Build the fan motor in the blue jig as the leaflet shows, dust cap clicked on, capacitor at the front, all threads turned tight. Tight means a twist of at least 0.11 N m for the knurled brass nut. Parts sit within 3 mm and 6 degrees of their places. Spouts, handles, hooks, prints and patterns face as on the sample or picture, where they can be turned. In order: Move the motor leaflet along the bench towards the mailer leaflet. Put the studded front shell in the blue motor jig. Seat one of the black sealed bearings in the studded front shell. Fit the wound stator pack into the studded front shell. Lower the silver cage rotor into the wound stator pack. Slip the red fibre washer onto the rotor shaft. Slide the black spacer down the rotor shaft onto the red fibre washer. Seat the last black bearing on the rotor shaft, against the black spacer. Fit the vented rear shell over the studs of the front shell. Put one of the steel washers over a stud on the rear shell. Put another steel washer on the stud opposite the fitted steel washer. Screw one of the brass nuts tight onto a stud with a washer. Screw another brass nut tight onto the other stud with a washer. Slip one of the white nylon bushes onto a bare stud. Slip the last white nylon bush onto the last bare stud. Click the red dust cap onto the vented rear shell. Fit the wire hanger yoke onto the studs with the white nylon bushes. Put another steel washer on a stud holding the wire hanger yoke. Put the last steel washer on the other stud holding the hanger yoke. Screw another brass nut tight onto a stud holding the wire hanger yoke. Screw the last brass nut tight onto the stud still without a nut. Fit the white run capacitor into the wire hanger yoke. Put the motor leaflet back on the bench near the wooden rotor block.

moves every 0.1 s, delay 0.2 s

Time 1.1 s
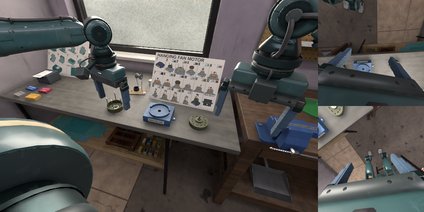C538 R549561313500600500584500446110e600518258 L462573349500600499417500556110e397519312

hold
R507500492500502500500
R519500480500504500500
R529499469500506500500
R534500464500507500500
R536500462500508500500
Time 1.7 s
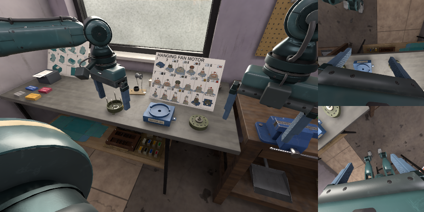C538 R554561308500600500582500442110e604518255 L462573349500600499417500556110e397519312

R537500461500509500500
R536499461499509500500e525503453
R536499461499508500500
R535500462499508500500
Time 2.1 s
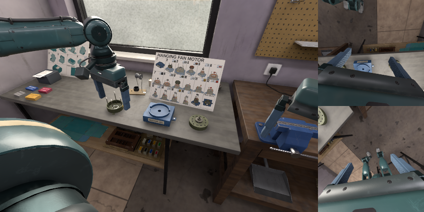C538 R570561292500600501574501433110e617520238 L462573350500600499417500556110e397519312

R536500462500508500500
R537500461500508500500
R536500461499508500500
R533504465499508500500e504511453
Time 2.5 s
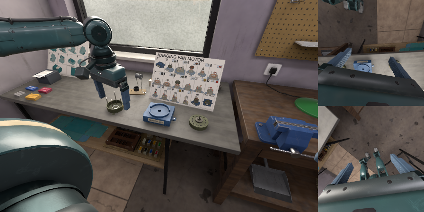C538 R585561276500600501566501425110e625524217 L462573350500600499417500556110e397519312

R526509473500506500500e500509463
R517509482500504499500
hold
hold
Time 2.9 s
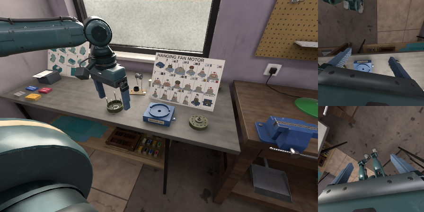C538 R597563263500600501558501419110e627529198 L462573350500600500417500556110e397519312

hold
hold
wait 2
R500500500 L499501500500499499500
L498502500499498499500
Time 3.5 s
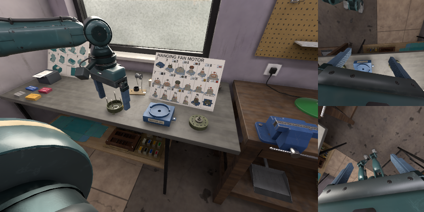C538 R598563262500600501558500418110e627529195 L462573350500600500417500556110e397519312

L498503499499497498500e496506498
L498503498499496497500
L498504498498495496500e495510497
L499506498497494496500
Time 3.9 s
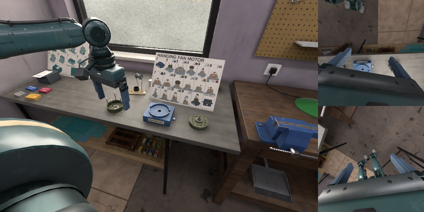C538 R598564262500600501558500418110e627530195 L461574349501600499415502553110e396521311

L500506498497494495500
L502507496497494495500
L505508496496495494500e496519500
L508509495496495494500e498522502
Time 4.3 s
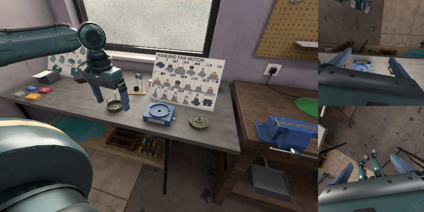C538 R598564262500600501558500418110e627530195 L461576348508600496412509546110e393527310

L512509495495495494500e500525505
L515509494495497494500e503524508
L518509493495498495500e505525508
Re499500500 L523507492495499495500e509524512
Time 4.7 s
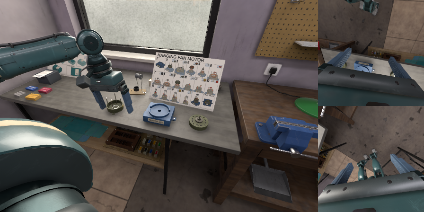C538 R598563262500600501558500418110e627529195 L464579347517598491410519539110e392536311

L526505492495500495500e511521514
L530503491496502496500e516519518
L532502490496503497500e518516519
L531499490497504498500e521510520
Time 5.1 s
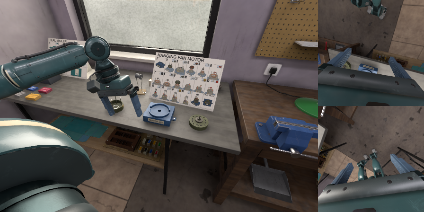C538 R598563262500600501558500418110e627529195 L473582344525596484411529535110e395545316

L531497489498504499500e522507520
L530496489500505501500e525502521
L529495489501505502500e527498521
L527493489502505503500e525494519
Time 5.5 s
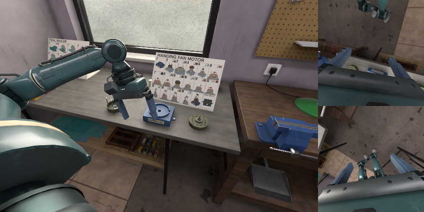C538 R598563262500600501558500418110e627529195 L486582339526594479414533538110e404551324

L524493490503505504500e526489518
L521492491504505504500e525485516
L518492492505505505500e523483514
L515492493506504505500e522483512
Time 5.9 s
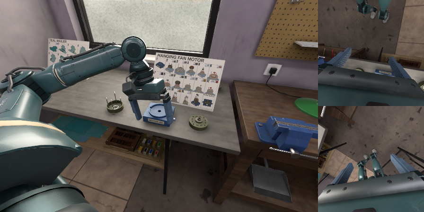C538 R598564262500600501558500418110e627530195 L497580335520596479415527546110e415549332

Re500499501 L512493495506503506500e520481509
L509494496506502506500e518480507
L508494498506502505500e515480505
L506494498506502505500e514483504
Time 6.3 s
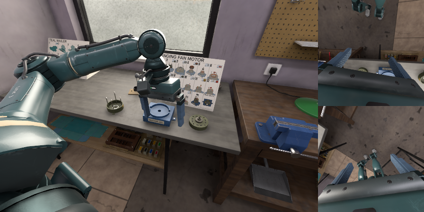C538 R598563262500600501558500418110e627530195 L503577332511598486417517553110e425541338

L504494499506501504500e511483502
L503496500505500504500e509485501
L502496500504500503500e507489501
L501497500502500502500e505491500
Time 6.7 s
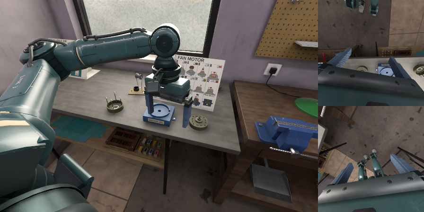C538 R598563262500600501558500418110e627530195 L506574331503600495417506555110e430533339

L501498500501500501500e503495500
hold
hold
hold
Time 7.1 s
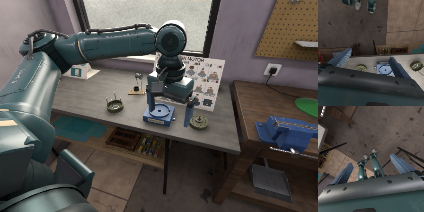C538 R598563262500600501558500418110e627530195 L507573331500600499417501555110e433529339

R500499500 L500499500
R500494500e500492500 L500494500e500493500
R500487500e500485500 L500487500e500486500
R500484500e500483500 L500485500e500484500
R500489500e500488500 L499489500e500490500
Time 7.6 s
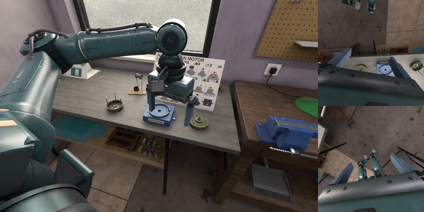C538 R598563262500600501558500418110e627530195 L507573331500600499417501555110e433529339

Le500496500
hold
hold
hold
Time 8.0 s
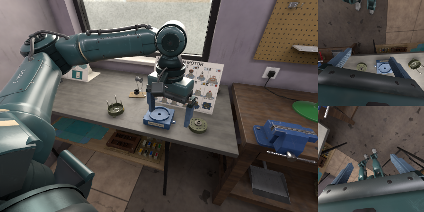C538 R598564262500600501558500418110e627530195 L507574331500600499417501555110e433530340

hold
B501502498
B504505494
B508510489
B512515485
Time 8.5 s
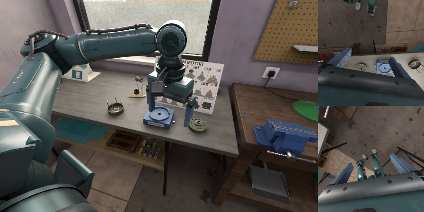C538 R598564262500600501558500418110e627530195 L507573331500600499417501555110e433530340

R500500501 B515519480
B518523476
B520527471
B523530468
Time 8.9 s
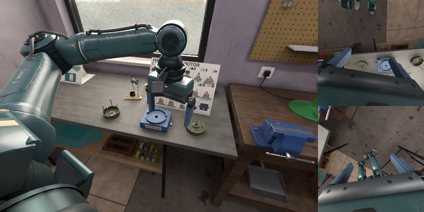C538 R598564262500600501558500418110e627530195 L507573331500600499417501555110e433530340

B525532465
B528535463
B529537461
B530537460
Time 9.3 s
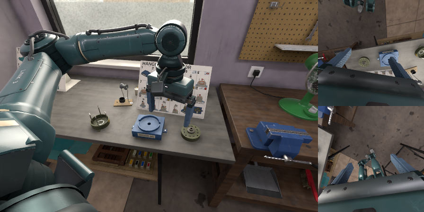C538 R598563262500600501558500418110e627530195 L507573331500600499417501555110e433530340

B530538459
B530537460
B530537460
B529536461
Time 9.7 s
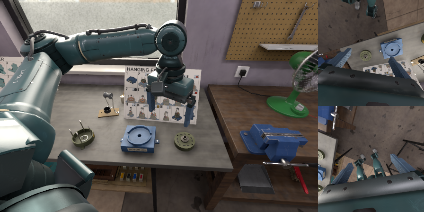C538 R598563262500600501558500418110e627530195 L507573331500600499417501555110e433530340

B527535463
B525532465
B523529469
B521526472
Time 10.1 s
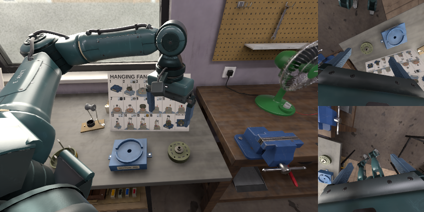C538 R598564262500600501558500418110e627530195 L507573331500600499417501555110e433530339

B517522476
B514518480
B511514485
B507510490
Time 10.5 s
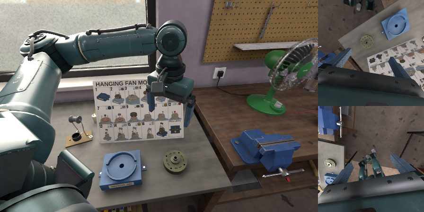C538 R598564262500600501558500418110e627530195 L507573331500600499417501555110e433530339

B504505495
hold
hold
hold
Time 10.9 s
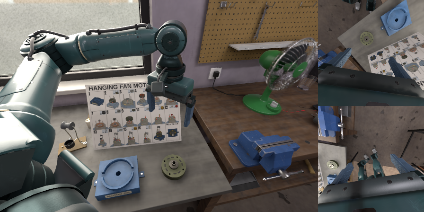C538 R598564262500600501558500418110e627530195 L507573331500600499417501555110e433530339

hold
L499500501500499500460
L497499506500494502460
L495497511499488504460
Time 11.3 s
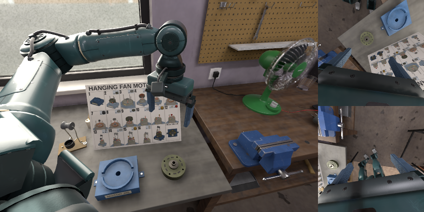C538 R598564262500600501558500418110e627530195 L507573331500600499417501555110e433530340

L493496514498484505460
L492496516498482506460
L492497517498481506460
L492497517497481506460
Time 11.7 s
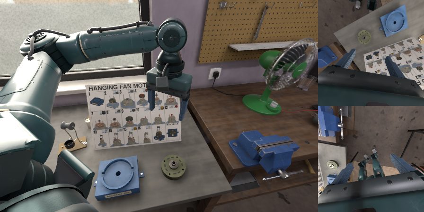C538 R598564262500600501558500418110e627530195 L505572335496600497409497542082e433529340

L492496517497482505466
L492496517497482505500
L492496518496481505500
L492496518496481505500e502492499
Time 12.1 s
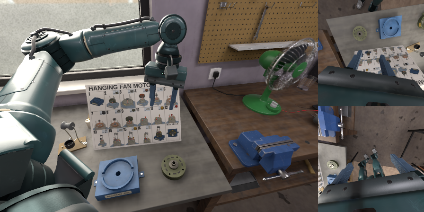C538 R598564262500600501558500418110e627530195 L501571342489599491402491517046e434529340

L491496517496481505500e501488498
L492495517496481504500e500491498
L492496518495481503500e501495499
L492496518495482503500e502494499
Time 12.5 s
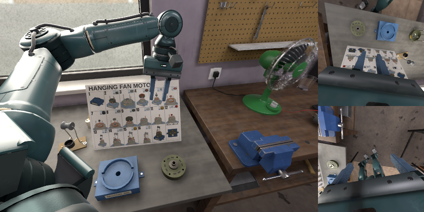C538 R598564262500600501558500418110e627530195 L498569349485597482402484490030e434526339

L491496518494482503500e502494499
L491496517494482502500
L492496517494481502500
L491496518494481502500
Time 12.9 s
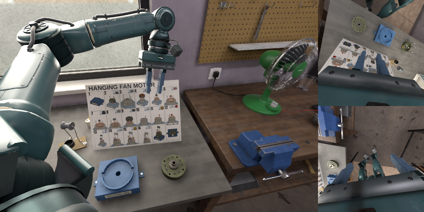C538 R598563262500600501558500418110e627530195 L494567357488595470409477466030e435524339

L491496518494482501500
L492496518494482500500
L492496518494482500500
L492496518494482500500
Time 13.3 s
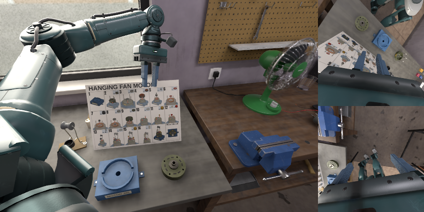C538 R598563262500600501558500418110e627530195 L491565365495591459422471445030e436525339

L491496518494481500500
L491496517494481499500
L491497518494481498500e503499501
L491498518494482498500e505498501
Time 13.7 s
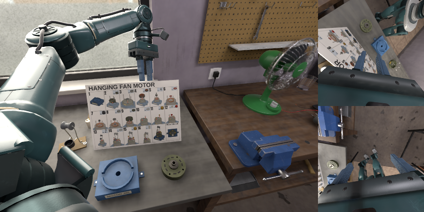C538 R598563262500600501558500418110e627530195 L487563372508587451439465429030e437526340

L492499519494482497500e506501501
L492501519495481497500e504505502
L491503519495481496500e502507502
L491504519495481496500
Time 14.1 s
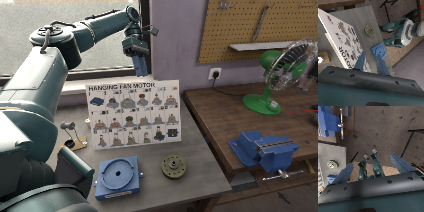C538 R598564262500600501558500418110e627530195 L484562380524582448459460418030e439526341

L491505519496481496500
L491505519496481495500
L491505518496482495500
L491505519497482495500
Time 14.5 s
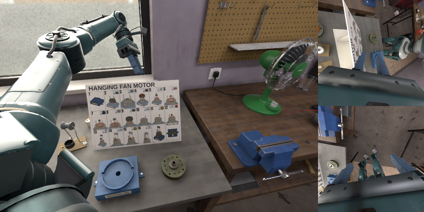C538 R598563262500600501558500418110e627530195 L480564388543576452480456413030e440530341

L491506519497481494500
L491509518498482494500
L493517515499486495500
L496524510499491497500
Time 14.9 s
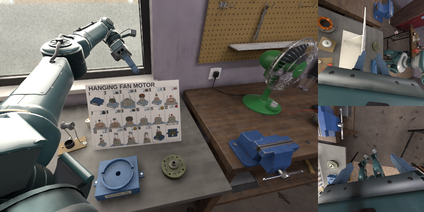C538 R598563262500600501558500418110e627530195 L476566396561570462500452412030e439534342

L498519505
L500508502500499500500
L500500500
L500499499
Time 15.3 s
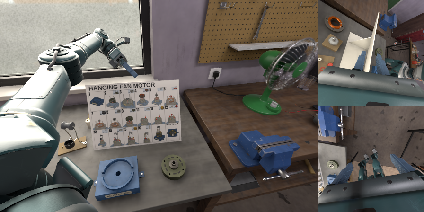C538 R598563262500600501558500418110e627530195 L474574400569566470511450414030e436539341

hold
hold
L500507494
L500514487
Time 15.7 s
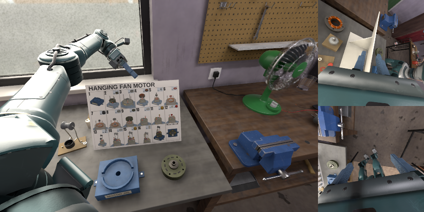C538 R598563262500600501558500418110e627530195 L474574400569566470511450414030e436539341

L499517485
L500517488
L502518490
L502517491
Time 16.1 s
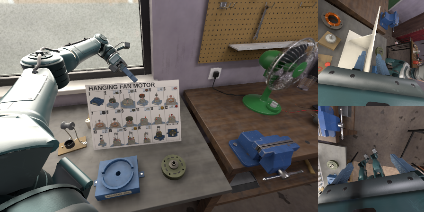C538 R598563262500600501558500418110e627530195 L474578396569566470511450414030e426540338

L500510494
hold
hold
L501500500500500500494
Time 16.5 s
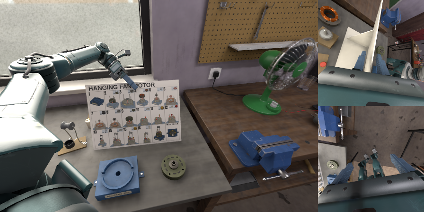C538 R598563262500600501558500418110e627530195 L474585392569566470511450414030e421542336

hold
hold
L500500500500500500494
hold
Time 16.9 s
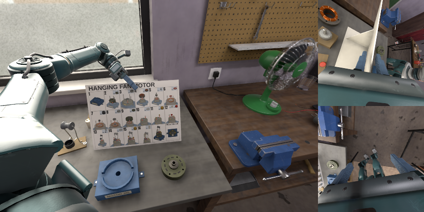C538 R598563262500600501558500418110e627530195 L475585392569566470511450414024e420542336

L500499500500500500494
hold
L500500500500500500496
hold
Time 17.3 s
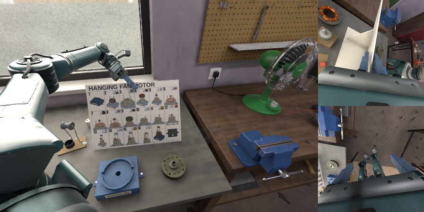C538 R598563262500600501558500418110e627530195 L475585392569566470511450414012e420542336

L500500500500500500497
hold
hold
hold
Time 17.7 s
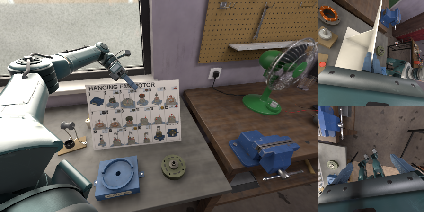C538 R598563262500600501558500418110e627530195 L475585392569566470511450414003e420542336

hold
L500495500
L500488500
L500477500
L500468499e499488498
L499462500e501485499
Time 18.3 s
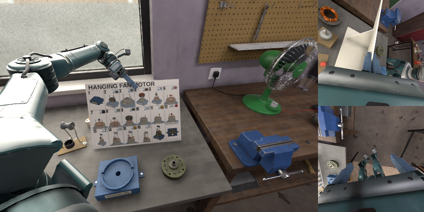C538 R598563262500600501558500418110e627529195 L475583392569566470511450414003e420541335

L499460500e503485500
L500460500e504486499
L501460499e505486500
L501460499e507485500
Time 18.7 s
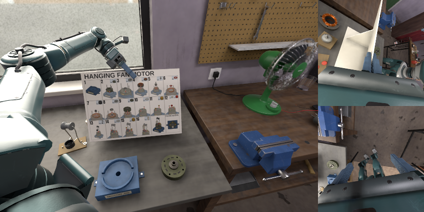C538 R598564262500600501558500418110e627530195 L474569392568567470511450414003e421536335

L500459499
L501460497
L502464492
L505476480
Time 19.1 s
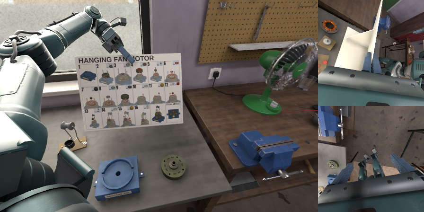C538 R598563262500600501558500418110e627530195 L474552392568567470511450414003e424530336

L508489467
L510497458
L510499456
L510500458
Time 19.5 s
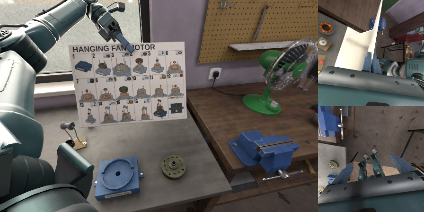C538 R598564262500600501558500418110e627530195 L476542385569567471511451414003e417528332

L509500462499500500500
L506500475
hold
hold
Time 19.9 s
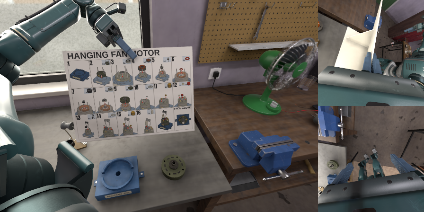C538 R598564262500600501558500418110e627530195 L480542367569567471511451414003e405533325

hold
hold
B499501500
B496503500
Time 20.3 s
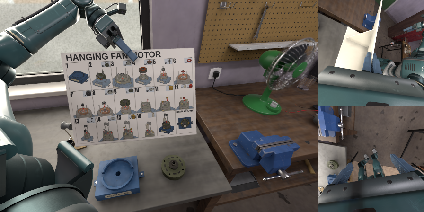C538 R598564262500600501558500418110e627530195 L481542365569566471511450414003e404533324

B493506500
L499499499 B491510500
B488513500
B485516500
